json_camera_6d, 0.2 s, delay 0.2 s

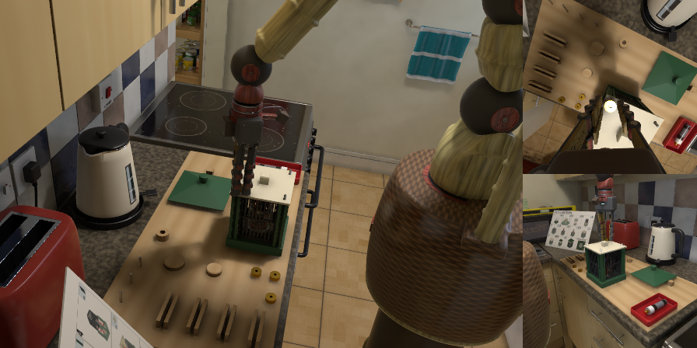R -52 19 1129, -12 84 53, -30 -54 79, 30. Camera 1738, 11 -84 -54
{"arm": {"position": [-0.052, 0.019, 1.129], "rotation": [-0.948, 0.068, -0.312, -0.298, -0.541, 0.787], "gripper": 0.030}}

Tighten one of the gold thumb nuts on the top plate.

{"arm": {"position": [-0.052, 0.019, 1.129], "rotation": [-0.341, 0.475, -0.811, -0.933, -0.273, 0.233], "gripper": 0.030}}
